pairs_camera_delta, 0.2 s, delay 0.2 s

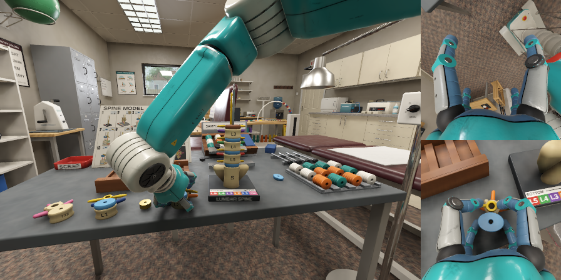R -78 138 420, 13 50 86, 61 64 -47, 50, tips 0 -26 121, 23 0 120, 0 38 123, -37 0 123. L -358 -67 31, 0 98 19, 89 -9 44, 126, tips 0 73 123, 73 0 123, 0 -73 123, -73 0 123. Base. Head -27 11. Camera 248, 0 -98 -19

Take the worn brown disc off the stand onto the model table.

R: position x=+0 y=+2 z=+0 rotation rx=-0.1 ry=+0.0 rz=+0.0 grip=+25 thumb thumb_x=+0 thumb_y=-18 thumb_z=+2 index index_x=+22 index_y=+0 index_z=+3 middle middle_x=+0 middle_y=+7 middle_z=+0 ring ring_x=-8 ring_y=+0 ring_z=+0 | L: position x=+0 y=+0 z=+0 | base forward=+0 left=+0 turn_left=+0.0 | head pan=+0.0 tilt=+0.1
